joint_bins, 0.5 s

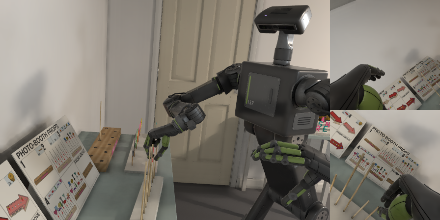R joints 55 27 -75 115 9 -103 94, 492 -91 941, 24 -1 -97, 90 -38 23, 6, tips 14 31 125, 16 57 126, 4 48 121, -10 40 66, -22 38 59. L joints -28 73 30 90 162 -54 -87, 446 423 1107, 55 -56 -62, -43 44 -79, 96, tips 15 12 123, 21 -106 124, 4 -106 125, -13 -107 122, -28 -104 102. Torso joints 469. Base. Camera 902 817 1371, -43 -87 -24, -90 42 8

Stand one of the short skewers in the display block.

119 128 117 118 116 141 138 16 128 128 128 128 128 128 128 128 128 128 128 128 128 128 128 128 128 127 128 128 128 127 255 128 128 128 128 128 128 128 128 128 128 128 128 128 128 128 129 128 128 128
